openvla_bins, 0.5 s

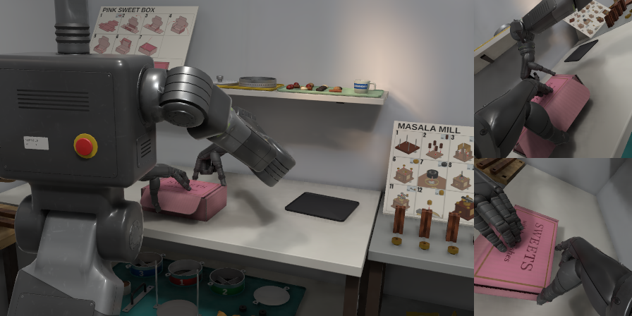R -91 75 1498, -5 100 1, -81 -4 58, 73, tips 14 -13 123, 15 106 124, 6 44 74, -10 40 66, -21 39 60. L -187 114 1379, 31 82 49, -72 53 -44, 96, tips 16 8 123, 21 -102 125, 4 -106 125, -12 -107 122, -28 -104 102. Base. Camera 536, 2 -97 -26

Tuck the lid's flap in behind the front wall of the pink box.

128 128 128 128 128 128 153 130 129 128 128 128 128 128 128 128 128 128 128 128 128 128 127 129 126 135 131 119 255 128 132 128 129 126 127 128 128 128 128 128 128 128 128 128 128 128 128
